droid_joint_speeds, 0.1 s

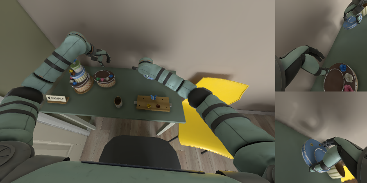R joints 64 15 -53 72 46 -109 117, 609 -46 72, 10 -5 -99, 89 -44 11, 73, tips 13 -2 104, 19 84 105, 4 84 105. L joints 51 53 -27 94 86 -86 36, 582 246 174, 0 0 -100, -90 43 0, 32, tips 13 -17 105, 20 -61 105, 5 -62 105. Torso joints 255. Base. Head 4 51. Camera 127 7 568, 54 4 -84, 7 -100 -1

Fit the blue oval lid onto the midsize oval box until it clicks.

[-0.12, 0.19, 0.24, 0.25, 0.23, -0.69, 0.47, 0.28, 0.000, 0.000, 0.000, 0.000, 0.000, 0.000, 0.000, 0.000, 0.000, -0.01, -0.01, 0.00, -0.01, -0.01, 0.01, -0.01, 0.60, 0.000, 0.000, 0.000, 0.000, 0.000, 0.000, 0.000, 0.000, 0.000, 0.006, 0.000, 0.000, 0.00, 0.00, 0.00]
